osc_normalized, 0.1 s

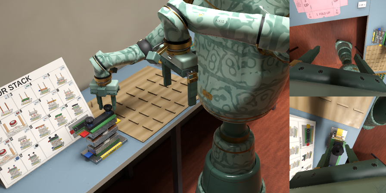R 453 -276 185, 1 1 -100, -76 65 0, 47. L 427 255 527, 0 0 -100, 0 -100 0, 110. Base. Camera 880 987 1068, -36 -76 -54, -88 47 -8

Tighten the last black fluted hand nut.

[0.000, 0.000, 0.000, -0.001, -0.002, -0.298, 0.88, 0.000, 0.000, 0.000, 0.000, 0.000, 0.000, -1.00, 0.000, 0.000, 0.000]
